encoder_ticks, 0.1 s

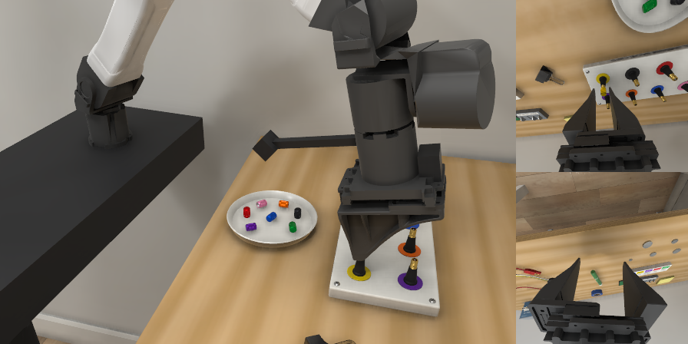R joints -13 -4 133 29 77 -3, 338 -325 75, 40 14 -91, 9 98 19, 75. L joints 18 40 77 50 94 16, 491 161 60, 25 -1 -97, 2 100 -1, 24. Camera 523 -261 392, -30 81 -50, 94 34 -1
1905,2002,3565,2380,2925,2017,75,2249,2500,2921,2612,3114,2229,24

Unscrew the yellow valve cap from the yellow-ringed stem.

1905,2002,3565,2380,2925,2017,75,2247,2499,2923,2610,3040,1959,24
